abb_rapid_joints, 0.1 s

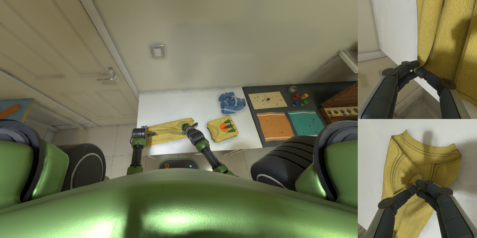R joints -29 -21 100 4 -22 167, 398 -52 823, 30 7 -95, -76 -59 -28, 0, tips 0 -7 145, 12 5 147, -12 4 147. L joints 4 -23 103 -4 -76 6, 403 266 821, 68 16 -71, -71 -7 -70, 0, tips 0 6 145, 12 -5 147, -12 -5 147. Torso joints 742. Base. Head 0 66. Camera 91 0 1725, 41 0 -91, 0 -100 0
T_ROB_R: MoveAbsJ [-29.5,-21.4,99.9,3.8,-21.7,167.2], vmax, fine, tool0;
T_ROB_R: g_MoveTo 0.0;
T_ROB_R: Set_thumb [0.0,-7.3,145.2];
T_ROB_R: Set_index [11.5,4.9,147.1];
T_ROB_R: Set_middle [-11.5,3.8,146.7];
T_ROB_L: MoveAbsJ [3.7,-22.8,103.2,-4.4,-76.1,6.4], vmax, fine, tool0;
T_ROB_L: g_MoveTo 0.0;
T_ROB_L: Set_thumb [0.0,6.2,144.8];
T_ROB_L: Set_index [11.5,-4.7,147.0];
T_ROB_L: Set_middle [-11.5,-4.5,146.6];
Set_torso [742.2];
Set_base [0.0,0.0,0.0];
Set_head [-0.1,66.0];

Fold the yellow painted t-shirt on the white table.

T_ROB_R: MoveAbsJ [-29.5,-21.4,99.8,3.9,-21.6,167.2], vmax, fine, tool0;
T_ROB_R: Set_thumb [0.0,12.7,133.2];
T_ROB_R: Set_index [11.5,-11.1,138.1];
T_ROB_R: Set_middle [-11.5,-10.2,137.7];
T_ROB_L: Set_thumb [0.0,-12.8,133.8];
T_ROB_L: Set_index [11.5,10.3,138.0];
T_ROB_L: Set_middle [-11.5,10.4,138.6];
Set_base [0.1,0.2,0.0];
